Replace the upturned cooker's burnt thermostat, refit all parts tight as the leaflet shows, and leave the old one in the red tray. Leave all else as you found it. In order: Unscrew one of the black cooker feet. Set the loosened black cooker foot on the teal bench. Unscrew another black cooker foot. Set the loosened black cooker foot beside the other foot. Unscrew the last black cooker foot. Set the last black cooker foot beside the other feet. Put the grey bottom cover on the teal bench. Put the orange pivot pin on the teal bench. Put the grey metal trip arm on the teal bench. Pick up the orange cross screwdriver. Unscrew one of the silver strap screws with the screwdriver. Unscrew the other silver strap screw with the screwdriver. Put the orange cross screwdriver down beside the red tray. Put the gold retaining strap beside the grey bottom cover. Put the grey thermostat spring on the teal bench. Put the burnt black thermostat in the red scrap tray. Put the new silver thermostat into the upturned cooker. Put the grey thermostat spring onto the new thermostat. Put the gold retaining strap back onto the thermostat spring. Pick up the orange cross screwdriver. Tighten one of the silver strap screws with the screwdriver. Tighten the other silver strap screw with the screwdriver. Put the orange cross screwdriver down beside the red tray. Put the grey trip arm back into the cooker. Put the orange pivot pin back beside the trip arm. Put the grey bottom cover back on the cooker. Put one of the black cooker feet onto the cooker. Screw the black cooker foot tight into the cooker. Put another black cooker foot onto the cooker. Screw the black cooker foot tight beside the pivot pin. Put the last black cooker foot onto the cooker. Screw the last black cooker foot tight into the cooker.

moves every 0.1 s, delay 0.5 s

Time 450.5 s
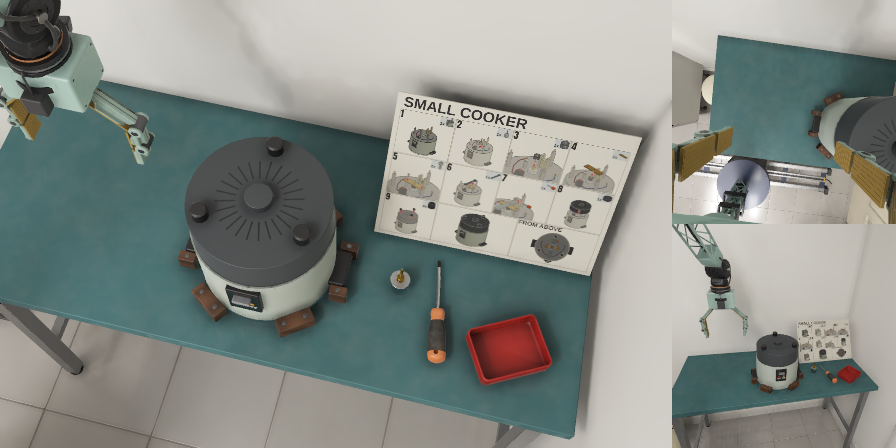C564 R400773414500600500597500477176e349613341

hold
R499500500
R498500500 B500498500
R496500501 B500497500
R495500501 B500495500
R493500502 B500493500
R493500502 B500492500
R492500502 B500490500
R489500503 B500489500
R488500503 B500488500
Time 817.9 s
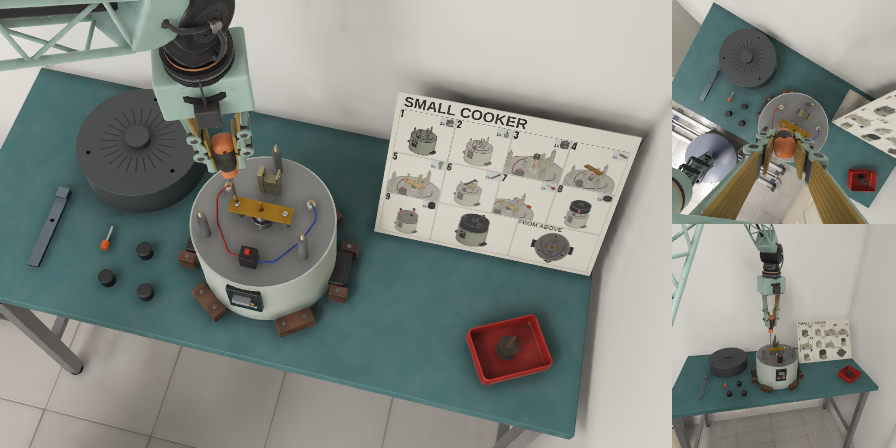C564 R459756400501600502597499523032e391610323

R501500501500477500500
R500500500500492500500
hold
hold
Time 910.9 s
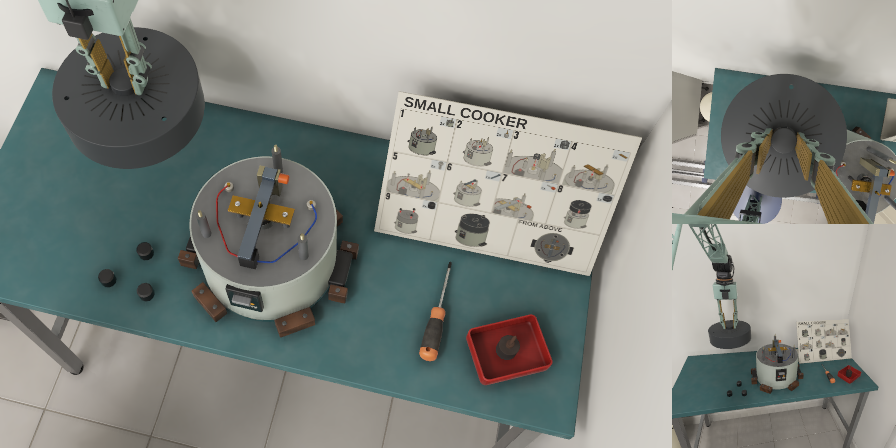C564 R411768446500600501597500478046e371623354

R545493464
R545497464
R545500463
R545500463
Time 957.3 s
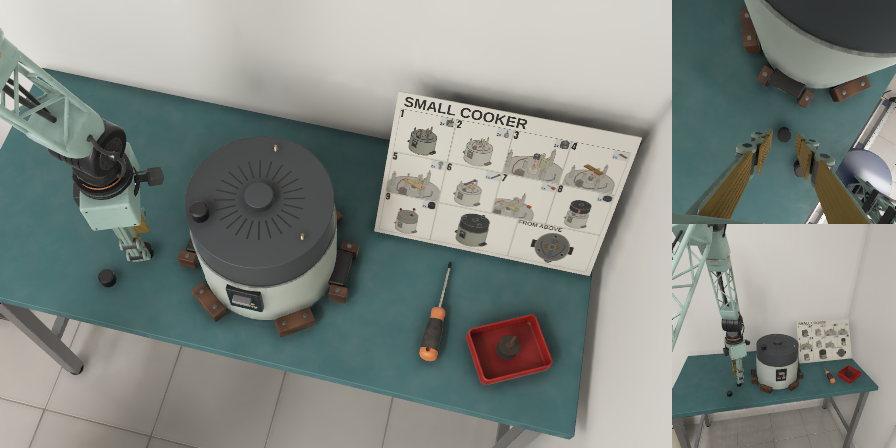C564 R408837401500600499514499401046e389642365

R500499500500500500460
R500500500500500500460
R500500500500500500460
R500500500500500500463
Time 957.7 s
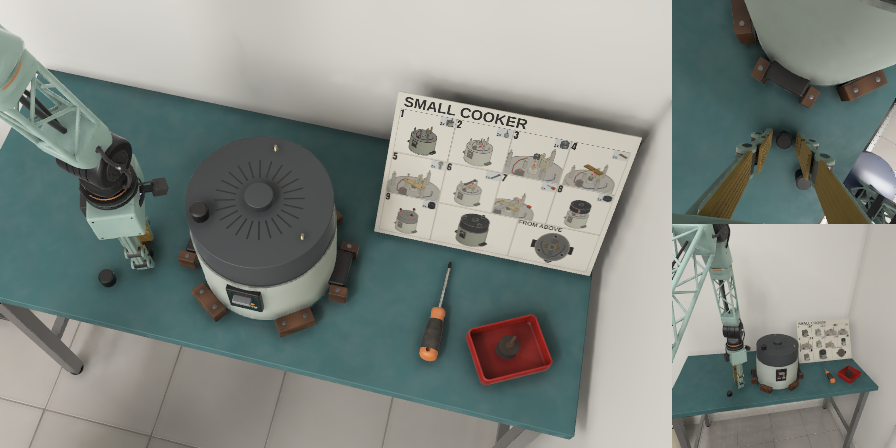C564 R408844401500600499514499401046e391648369

hold
hold
hold
hold
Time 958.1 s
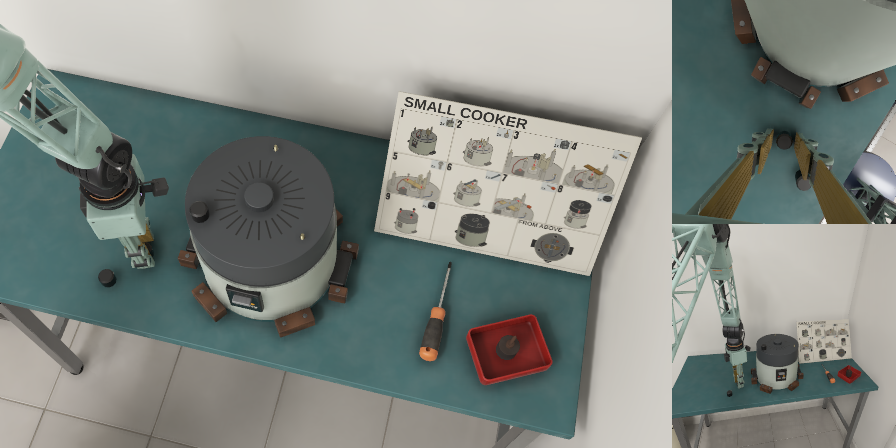C564 R409844401500600499514499401037e391648369

R500481500500493500500
R501462500500484500500
R501449499500474500500
R502450501499466501500
R502448501498462501500
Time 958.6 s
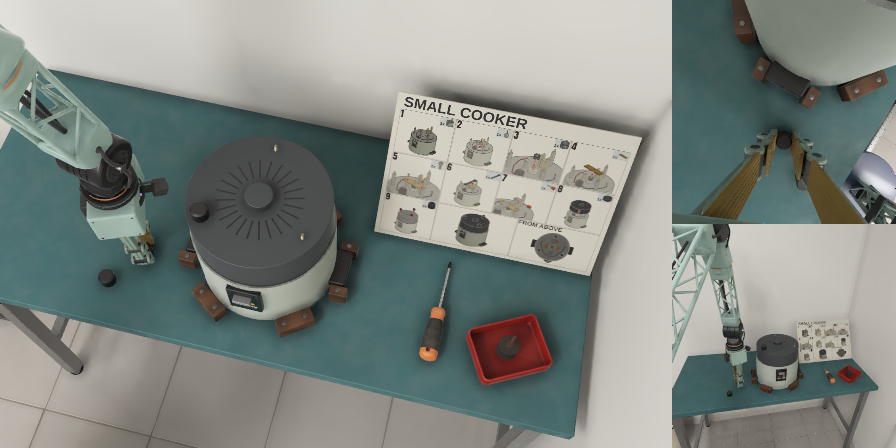C564 R409844401500600500514499401028e391648369

R504447501499462501500
R505448502499462500500
R507448502499461500500
R508449503499461500500
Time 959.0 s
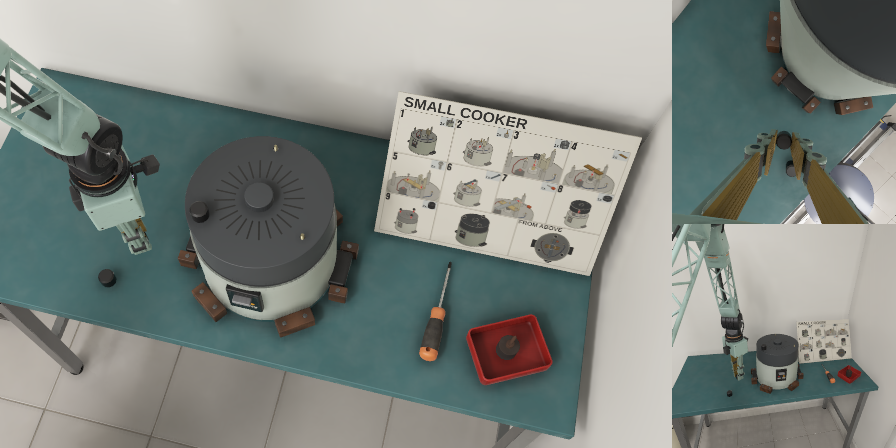C564 R409829401501600501542500409028e387637361

R510449503499462501500
R512449504499462501500
R514449506499461500500
R518451507499461500500
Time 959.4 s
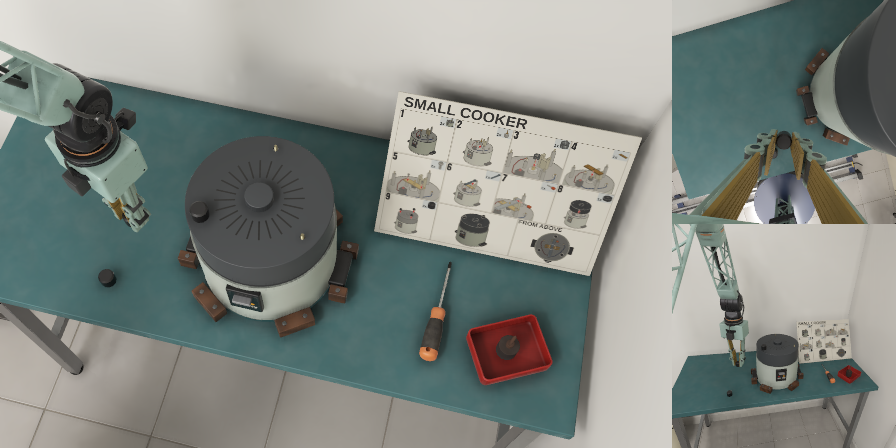C564 R410806401501600501584500446028e381622348

R522453507499462500500
R527456509499462500500
R531461511499462500500
R536468513499462499500
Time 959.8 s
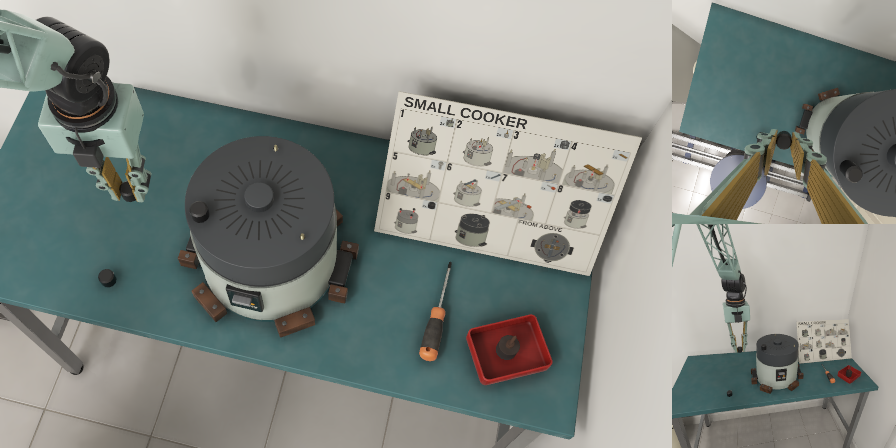C564 R415784403500600501600500500028e376612336

R541475514500463499500
R545484516500463499500
R547493516500463499500
R548500517501463499500
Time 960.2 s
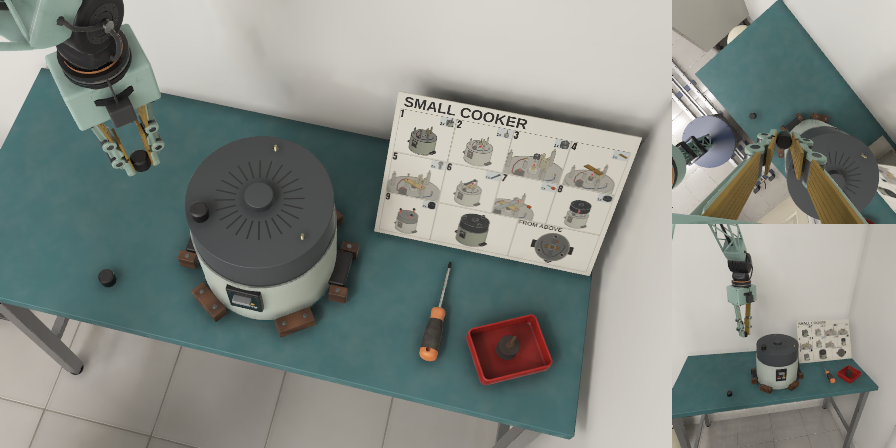C564 R424764406500600500584500554028e375606328

R548505517501464499500
R548512517501463499500
R547519517501462498500
R542529514502462498500
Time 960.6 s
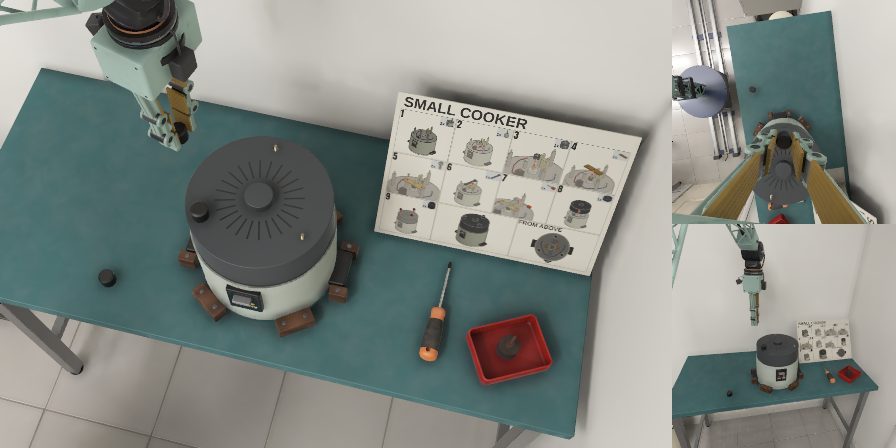C564 R442754412499600499542501591028e382609329

R534538512502462498500
R523544508502472498500
R511544504501486498500
R504531501501495498500
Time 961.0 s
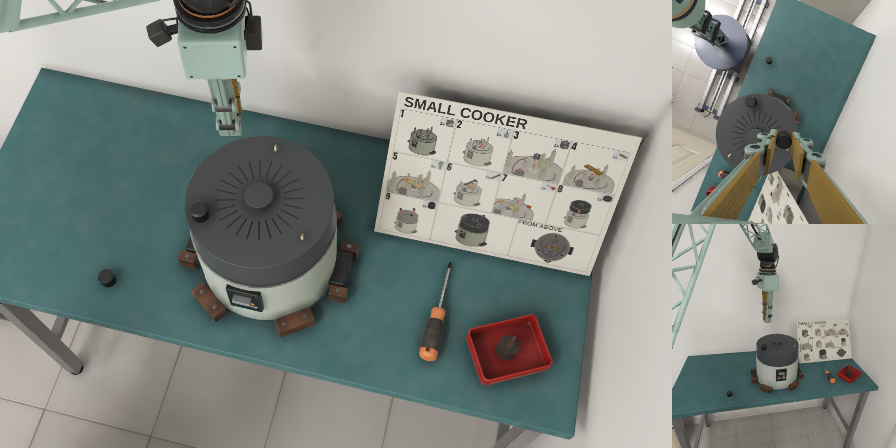C564 R462757419498600499489501599028e394620336

hold
R499502500
hold
R500501501
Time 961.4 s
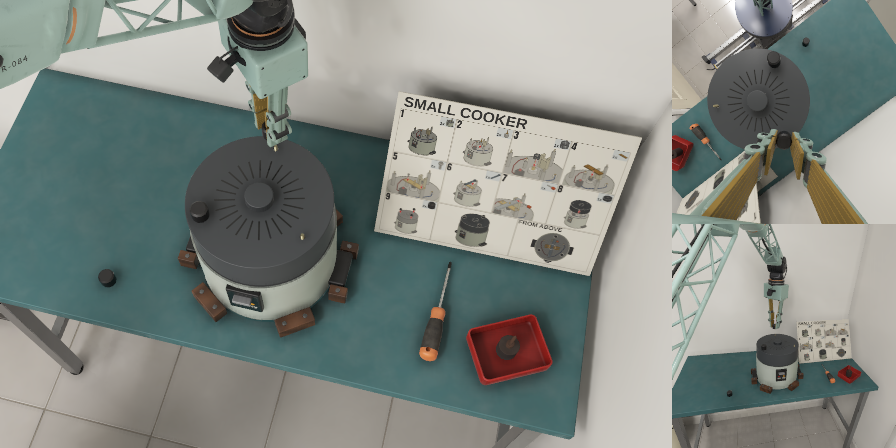C564 R474773423498600499446500584028e406633343

hold
hold
R500501500
R500502500
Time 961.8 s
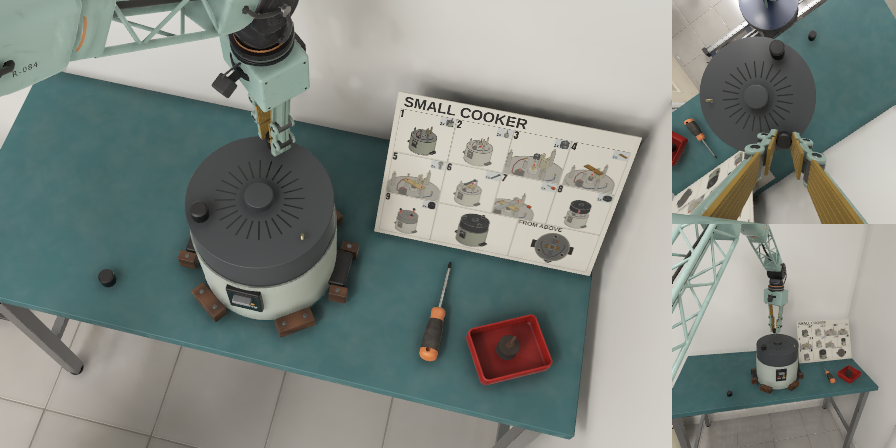C564 R474778423500600500443500582028e408635345

R500505500
R500508500
R500510500
R500510500
R500506500
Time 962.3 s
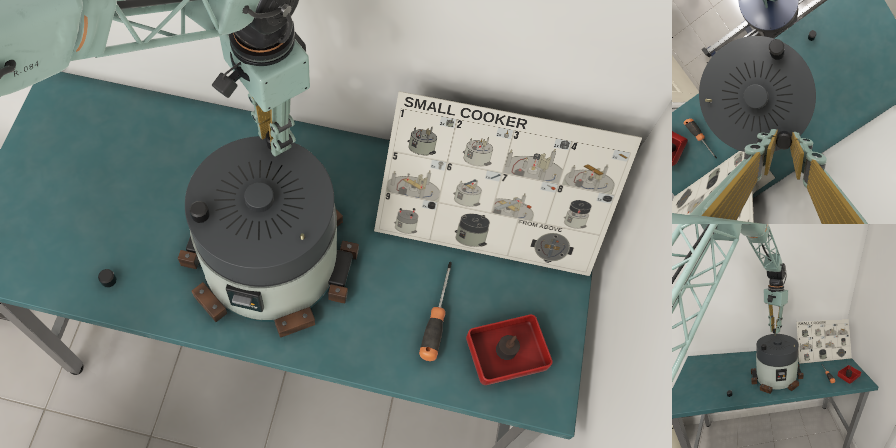C564 R474778423500600500443500583028e408635345

hold
hold
R500501500500517500500
R500501500500534500500
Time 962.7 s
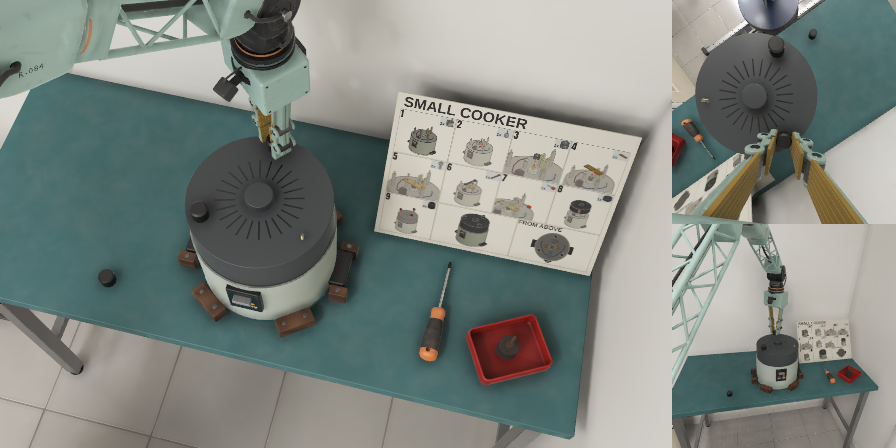C564 R474781423500600500443500583028e408637346

R500501500500541500500
R500501500500541500500
R500501500500541500500
R500501500500540500500
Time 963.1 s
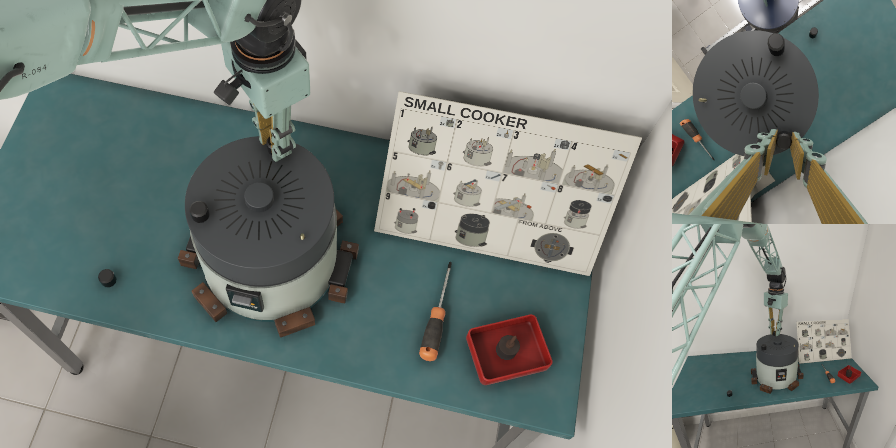C564 R474783423500600500443500583028e409637347

R500501500500540500500
R500501500500541500500
R500501500500541500500
R500501500500540500500
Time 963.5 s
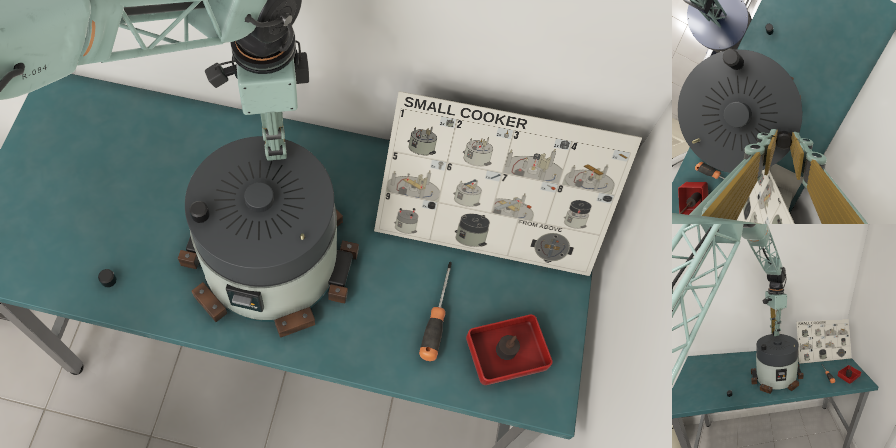C564 R474783423500600500495500600028e409637346

R500501500500540500500
R500501500500541500500
R500501500500541500500
R500501500500541500500
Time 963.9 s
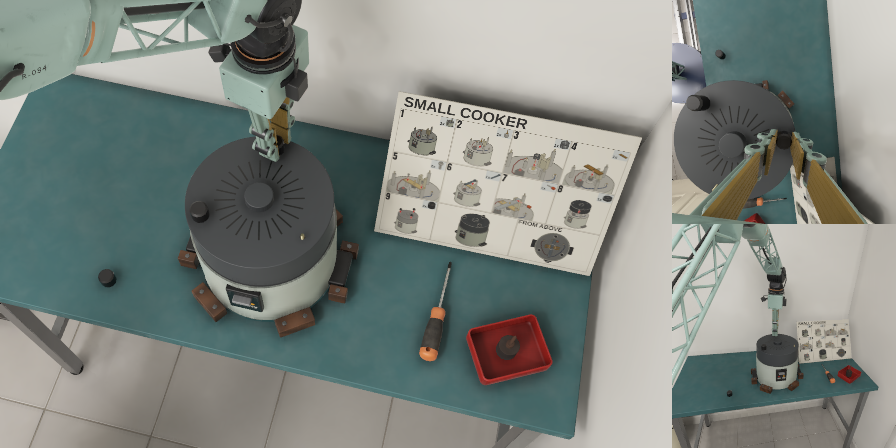C564 R474783423500600500553500585028e409637346

R500501500500541500500
R500501500500540500500
R500501500500540500500
R500501500500541500500
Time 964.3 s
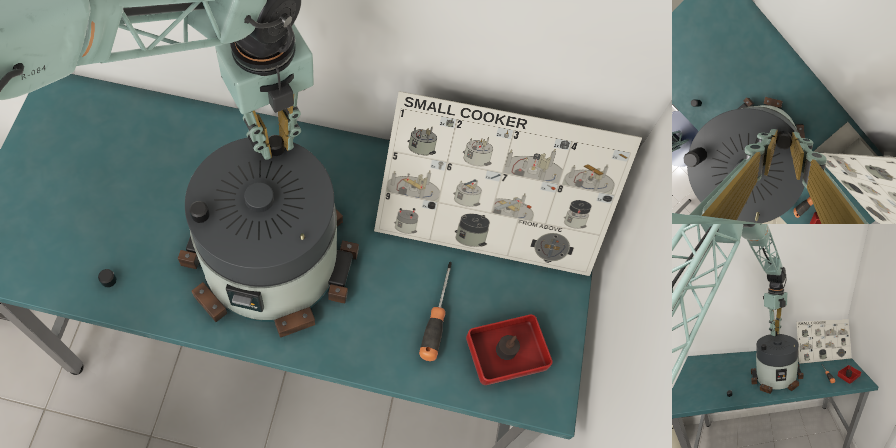C564 R474783423500600500592500539028e409637346

R500501500500541500500
R500501500500540500500
R500501500500540500500
R500501500500541500500
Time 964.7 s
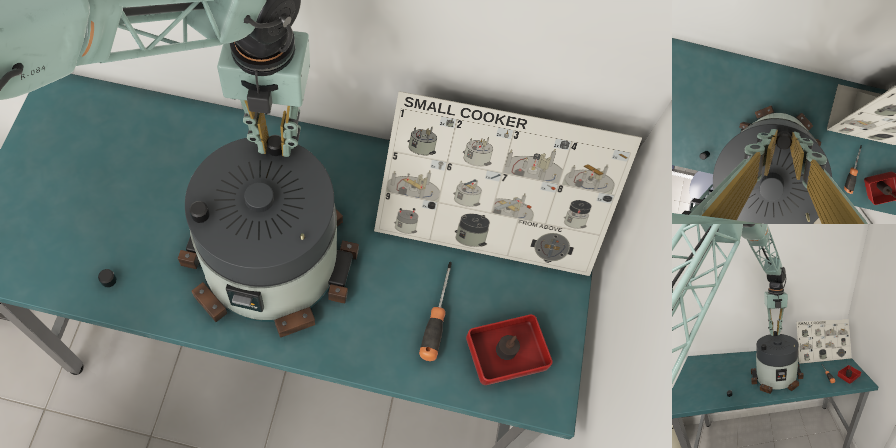C564 R474783423500600500598500479028e409637346

R500501500500541500500
R500501500500540500500
R500501500500540500500
R500501500500541501500
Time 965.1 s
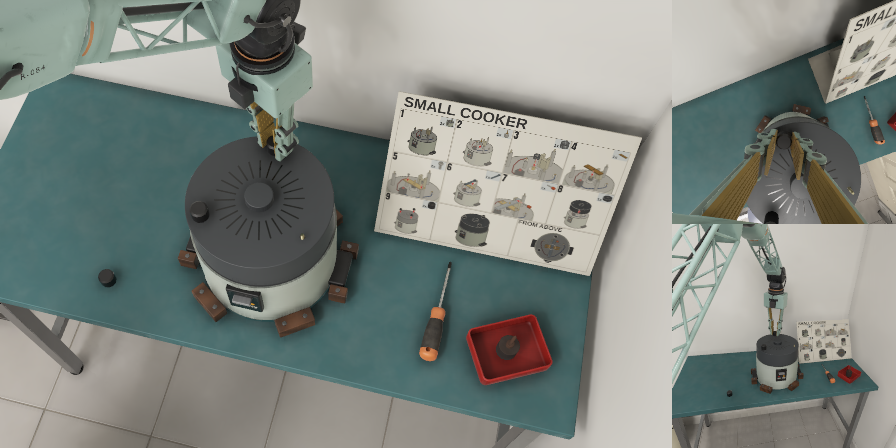C564 R474783423500600500568500427028e408637346

R500501500500541500500
R500501500500541500500
R500501500500541500500
R500501500500541500500
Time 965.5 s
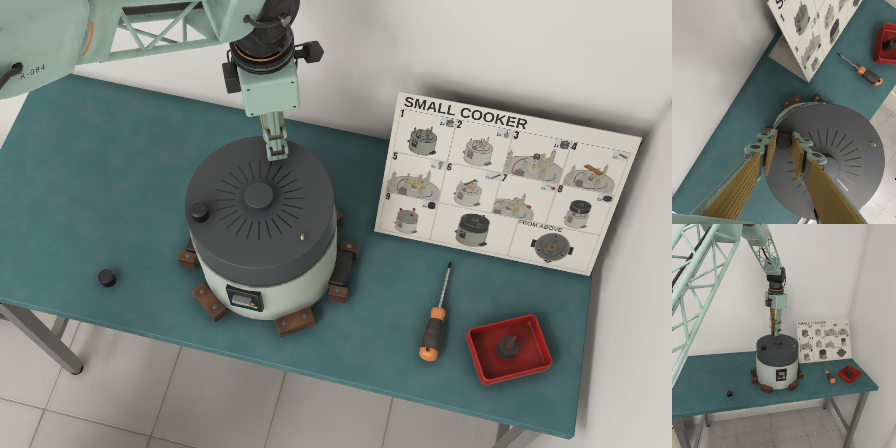C564 R474783423500600500514500401028e408637346

R500501500500540500500
R500501500500540500500
R500501500500541500500
R500501500500541500500
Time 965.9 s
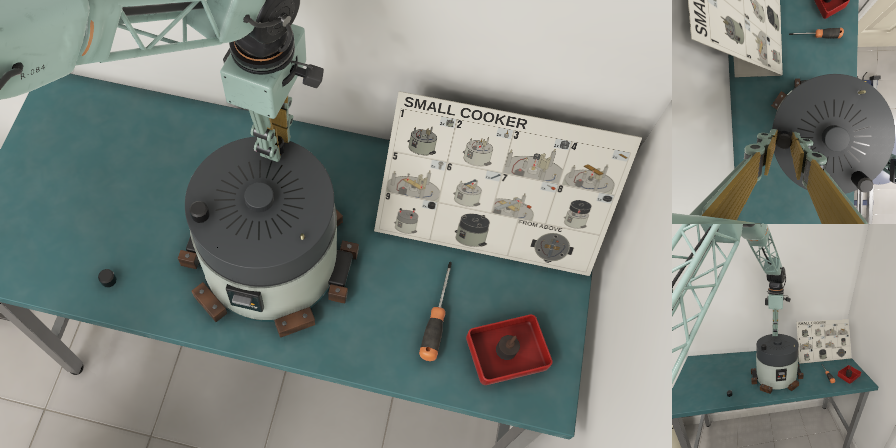C564 R474783423500600500455500411028e409637346

R500501500500541500500
R500500500500540500500
R500500500500540500500
R500501500500536500511
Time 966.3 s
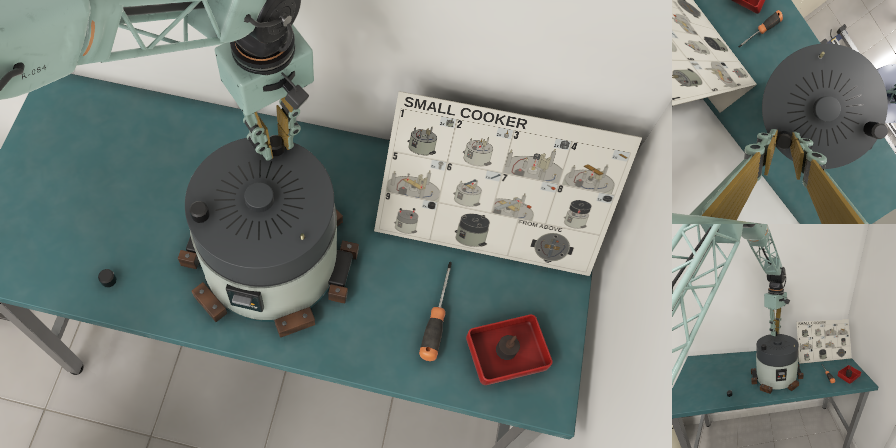C564 R474783423500600500412500452028e409637347

R500500500500521500500
hold
hold
R500500500500494500500
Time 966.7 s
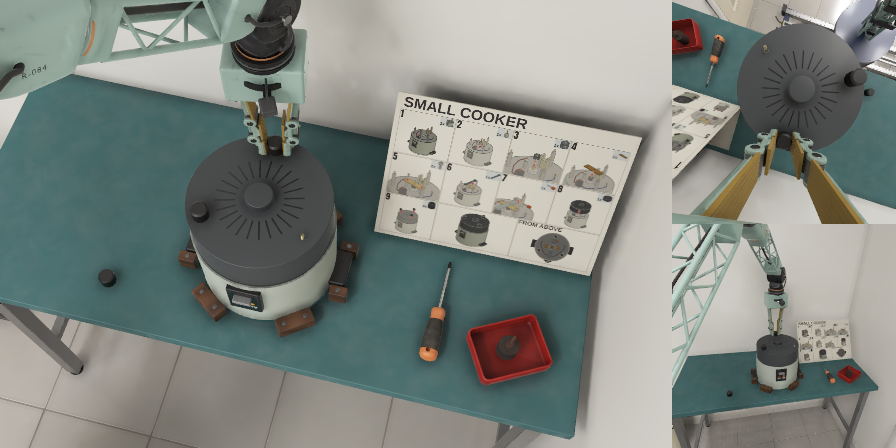C564 R474783423500600500401500511028e409637347

R500500500500479500500
R500500500500465500500
R500500500500459500500
R500500500500459500500
